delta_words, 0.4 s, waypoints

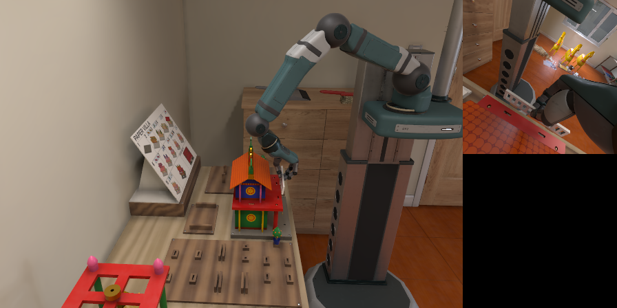R 181 569 1056, -6 97 22, 99 8 -8, 0, tips 15 38 123, 19 52 125, 4 52 125. Base. Camera 745, 0 42 91, 100 1 0

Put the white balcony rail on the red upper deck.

R left 4 down 9 away 3 tipaway 0t502518493i501488495m500494497 B500500500
